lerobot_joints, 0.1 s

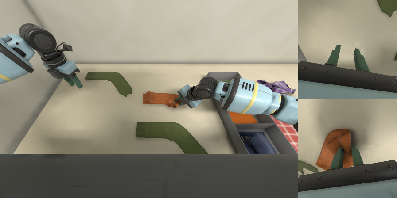R joints 89 47 -88 103 64 -55 107, 529 -176 822, 30 29 -91, -66 -62 -42, 22. L joints 103 56 -77 95 86 -95 19, 523 344 974, 1 -1 -100, -33 -94 1, 36. Torso joints 443. Base. Head 0 54. Camera 166 0 1346, 59 0 -81, 0 -100 0
{"right_j1.pos": 88.9, "right_j2.pos": 46.7, "right_j3.pos": -87.9, "right_j4.pos": 102.7, "right_j5.pos": 64.0, "right_j6.pos": -55.2, "right_j7.pos": 107.1, "right_grip.pos": 20, "left_j1.pos": 103.5, "left_j2.pos": 55.8, "left_j3.pos": -77.0, "left_j4.pos": 94.6, "left_j5.pos": 85.5, "left_j6.pos": -95.3, "left_j7.pos": 18.5, "left_grip.pos": 33, "t1.pos": 442.8, "forward.pos": 0.0, "left.pos": 0.0, "turn_left.pos": 0.0, "pan.pos": 0.0, "tilt.pos": 53.9}

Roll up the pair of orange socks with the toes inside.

{"right_j1.pos": 88.8, "right_j2.pos": 46.1, "right_j3.pos": -87.9, "right_j4.pos": 102.1, "right_j5.pos": 63.9, "right_j6.pos": -55.2, "right_j7.pos": 107.0, "right_grip.pos": 11, "left_j1.pos": 103.5, "left_j2.pos": 55.8, "left_j3.pos": -77.0, "left_j4.pos": 94.6, "left_j5.pos": 85.5, "left_j6.pos": -95.3, "left_j7.pos": 18.5, "left_grip.pos": 33, "t1.pos": 442.8, "forward.pos": 0.0, "left.pos": 0.1, "turn_left.pos": 0.0, "pan.pos": 0.0, "tilt.pos": 53.8}
